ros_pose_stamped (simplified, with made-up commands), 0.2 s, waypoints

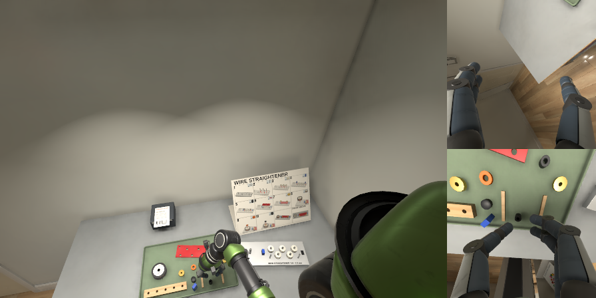R 432 -179 880, 0 -1 -100, -15 -99 1, 27, tips 0 -23 146, 12 22 147, -12 21 147. L 401 277 1104, 73 13 -67, -66 -12 -74, 126, tips 0 75 145, 12 -74 147, -12 -74 147. Base. Camera 105 -44 1838, 67 -39 -63, -51 -86 0
right_pose: {position: {x: 0.4318, y: -0.1786, z: 0.8802}, orientation: {x: 0.997, y: -0.077, z: 0.001, w: 0.003}}
right_gripper: {position: 0.0272}
right_thumb: {thumb_x: 0.0000, thumb_y: -0.0227, thumb_z: 0.1456}
right_index: {index_x: 0.0115, index_y: 0.0218, index_z: 0.1466}
right_middle: {middle_x: -0.0115, middle_y: 0.0214, middle_z: 0.1471}
left_pose: {position: {x: 0.4012, y: 0.2773, z: 1.1038}, orientation: {x: -0.700, y: 0.589, z: -0.261, w: 0.309}}
left_gripper: {position: 0.1261}
left_thumb: {thumb_x: 0.0000, thumb_y: 0.0752, thumb_z: 0.1454}
left_index: {index_x: 0.0115, index_y: -0.0741, index_z: 0.1465}
left_middle: {middle_x: -0.0115, middle_y: -0.0741, middle_z: 0.1465}
base: {forward: 0.0000, left: 0.0000, turn_left: 0.000}

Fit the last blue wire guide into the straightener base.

right_pose: {position: {x: 0.4352, y: -0.1384, z: 0.8743}, orientation: {x: 0.998, y: 0.067, z: 0.000, w: 0.000}}
right_gripper: {position: 0.0273}
right_thumb: {thumb_x: 0.0000, thumb_y: -0.0228, thumb_z: 0.1456}
right_index: {index_x: 0.0115, index_y: 0.0219, index_z: 0.1466}
right_middle: {middle_x: -0.0115, middle_y: 0.0215, middle_z: 0.1471}
left_pose: {position: {x: 0.4011, y: 0.2772, z: 1.1038}, orientation: {x: -0.700, y: 0.588, z: -0.262, w: 0.309}}
base: {forward: -0.0001, left: -0.0002, turn_left: 0.000}
